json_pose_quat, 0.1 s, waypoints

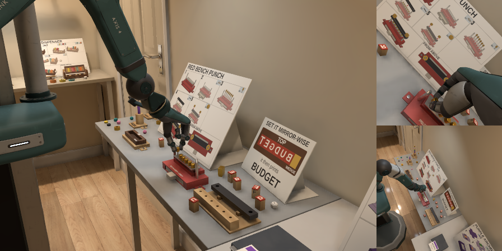R 18 529 75, 0 0 -100, -5 100 0, 0, tips 15 35 124, 16 57 125, 7 45 63. Base. Camera 897 98 474, -84 45 -32, 48 88 -3
{"arm": {"position": [0.018, 0.529, 0.075], "rotation": [0.000, 0.025, -1.000, 0.000], "gripper": 0.000, "thumb": [0.015, 0.035, 0.124], "index": [0.016, 0.057, 0.125], "middle": [0.007, 0.045, 0.063]}, "base": [0.000, 0.000, 0.000]}

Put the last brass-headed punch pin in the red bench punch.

{"arm": {"position": [0.018, 0.529, 0.064], "rotation": [-0.002, 0.022, -1.000, -0.002], "gripper": 0.001, "thumb": [0.017, 0.045, 0.121], "index": [0.018, 0.048, 0.122]}}
